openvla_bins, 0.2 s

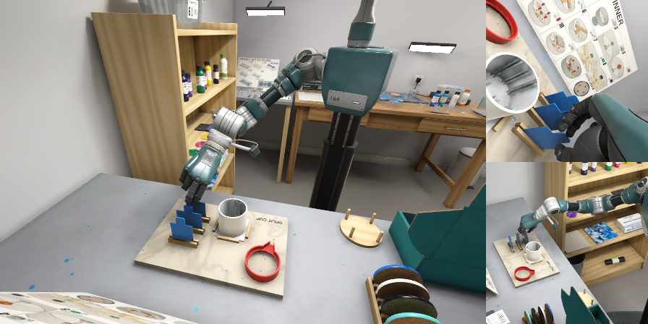R -133 95 624, -45 77 46, -17 43 -89, 16, tips 15 31 124, 24 63 126, 6 63 125, -10 40 66, -21 39 60. Base. Camera 1363, 3 -86 -50

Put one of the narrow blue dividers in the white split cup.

128 128 128 128 128 128 18 128 131 128 128 124 128 128 125 128 128 128 128 128 128 128 128 128 128
